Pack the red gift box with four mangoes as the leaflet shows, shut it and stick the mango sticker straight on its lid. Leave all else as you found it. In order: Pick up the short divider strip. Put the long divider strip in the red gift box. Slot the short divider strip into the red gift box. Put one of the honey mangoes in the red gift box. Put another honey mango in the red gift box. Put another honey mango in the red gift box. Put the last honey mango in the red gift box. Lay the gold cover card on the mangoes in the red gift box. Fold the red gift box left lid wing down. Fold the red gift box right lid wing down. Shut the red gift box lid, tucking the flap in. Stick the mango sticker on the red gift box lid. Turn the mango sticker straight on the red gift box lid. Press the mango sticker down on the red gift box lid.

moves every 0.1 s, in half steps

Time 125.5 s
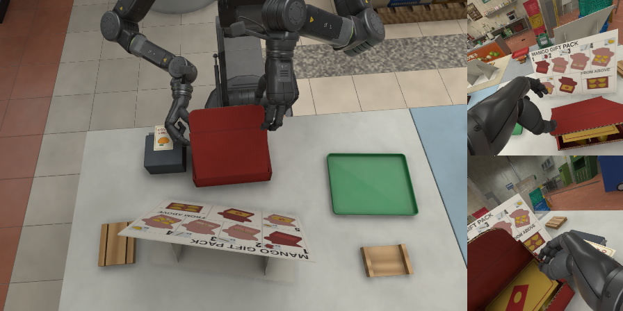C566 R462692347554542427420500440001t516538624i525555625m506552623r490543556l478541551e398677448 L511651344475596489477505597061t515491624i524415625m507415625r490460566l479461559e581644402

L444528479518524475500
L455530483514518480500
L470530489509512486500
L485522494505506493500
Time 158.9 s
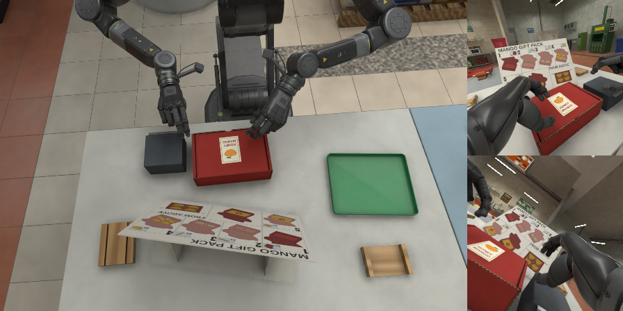C566 R456686353517564425515423438043t515516625i523575626m506575625r490540566l479539560e385661453 L510687356442579478514536592041t515482624i524426626m506426625r490459565l479461559e611663424

R401484502492514499500e466450539 L598482513474504473500e572462537
R399486503492514499500e470446536 L598486513474504473500e571464545
R401484504492514499500 L598482513474502473500
R409484503494514498500 L600484514474502473500
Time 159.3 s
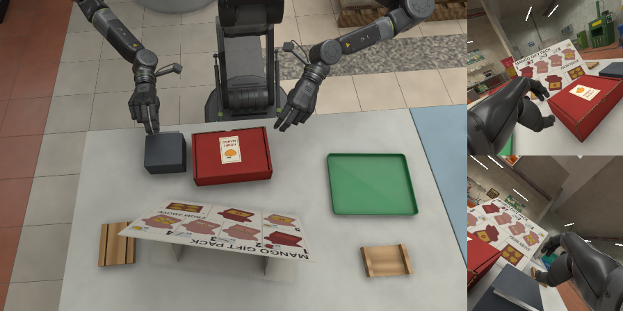C566 R437684353511560420509420441041t515519625i523575626m506575625r490540566l479539560e379649460 L529684358456583465522548585040t515481624i524425626m506426625r490460566l479461559e626655433

R423488501496512499500 L598486513476504474500
R445490499496510500500 L588488509477504475500
R466494500 L574490508481502478500
R483496500 L555492508487500484500
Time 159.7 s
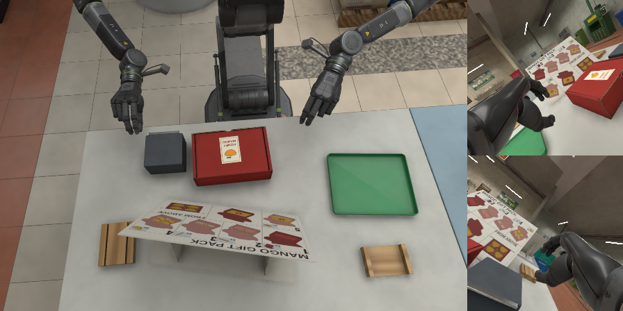C566 R423682353506557418505418443040t515519624i523575626m506575625r490540566l479539560e376642463 L549682360472582451535557575040t515481624i524425626m506426625r490460566l479461559e636649445

R496498500500502500500 L535494504491500490500
L516498502
L506500500
hold
hold
